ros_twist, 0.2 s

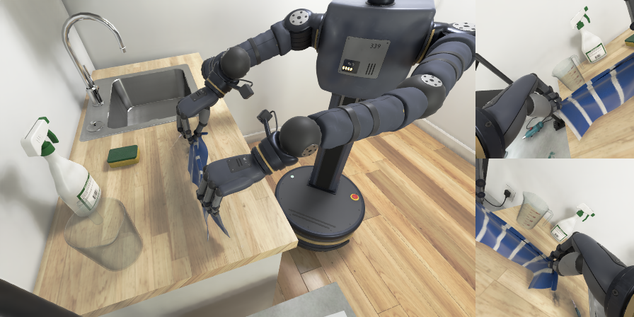R 598 -342 1071, 19 -14 -97, 78 -57 24, 0, tips 16 40 125, 22 52 126, 3 47 126, -12 47 122, -28 49 109. L 748 -190 1070, 29 -31 -91, -63 65 -42, 0, tips 16 -40 125, 22 -54 127, 5 -49 125, -12 -47 122, -28 -49 109. Camera 972 12 1482, -61 -36 -71, -46 89 -5

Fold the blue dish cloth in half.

right_twist: {linear: {x: 0.002, y: 0.000, z: 0.001}, angular: {x: 0.00, y: 0.00, z: 0.00}}
right_gripper: {position: 0.001}
right_thumb: {thumb_x: 0.000, thumb_y: 0.000, thumb_z: 0.000}
right_index: {index_x: 0.000, index_y: 0.000, index_z: 0.000}
right_middle: {middle_x: 0.000, middle_y: 0.000, middle_z: 0.000}
right_ring: {ring_x: 0.000, ring_y: 0.000, ring_z: 0.000}
right_little: {little_x: 0.000, little_y: 0.000, little_z: 0.000}
left_twist: {linear: {x: 0.000, y: 0.000, z: 0.000}, angular: {x: 0.00, y: 0.00, z: 0.00}}
left_gripper: {position: 0.001}
left_thumb: {thumb_x: 0.000, thumb_y: 0.000, thumb_z: 0.000}
left_index: {index_x: 0.000, index_y: 0.000, index_z: 0.000}
left_middle: {middle_x: 0.000, middle_y: 0.000, middle_z: 0.000}
left_ring: {ring_x: 0.000, ring_y: 0.000, ring_z: 0.000}
left_little: {little_x: 0.000, little_y: 0.000, little_z: 0.000}
